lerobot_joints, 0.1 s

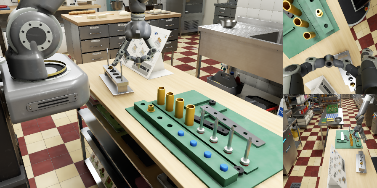R joints 5 34 43 112 -46 55 -107, 492 247 1040, 0 -1 -100, -84 54 0, 17, tips 0 -23 157, 30 102 174, 0 17 159, -30 98 176. Torso joints 868. Base. Camera -19 -650 1375, 46 78 -44, 86 -51 0
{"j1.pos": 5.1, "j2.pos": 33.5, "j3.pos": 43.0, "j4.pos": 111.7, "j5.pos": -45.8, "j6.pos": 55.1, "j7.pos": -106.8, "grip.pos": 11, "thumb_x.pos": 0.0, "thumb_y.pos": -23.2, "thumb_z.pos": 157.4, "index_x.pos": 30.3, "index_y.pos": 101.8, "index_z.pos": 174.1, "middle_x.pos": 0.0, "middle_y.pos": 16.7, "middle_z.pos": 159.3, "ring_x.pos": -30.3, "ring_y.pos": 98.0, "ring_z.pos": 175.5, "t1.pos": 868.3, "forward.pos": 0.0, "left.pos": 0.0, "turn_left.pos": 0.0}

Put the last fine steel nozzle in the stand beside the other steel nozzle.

{"j1.pos": -2.0, "j2.pos": 37.0, "j3.pos": 42.4, "j4.pos": 105.4, "j5.pos": -47.7, "j6.pos": 58.4, "j7.pos": -105.1, "grip.pos": 1, "thumb_x.pos": 0.0, "thumb_y.pos": -16.6, "thumb_z.pos": 154.4, "index_x.pos": 30.3, "index_y.pos": 108.1, "index_z.pos": 169.6, "middle_x.pos": 0.0, "middle_y.pos": 6.0, "middle_z.pos": 154.2, "ring_x.pos": -30.3, "ring_y.pos": 98.0, "ring_z.pos": 175.6, "t1.pos": 868.3, "forward.pos": 0.0, "left.pos": 0.0, "turn_left.pos": 0.0}
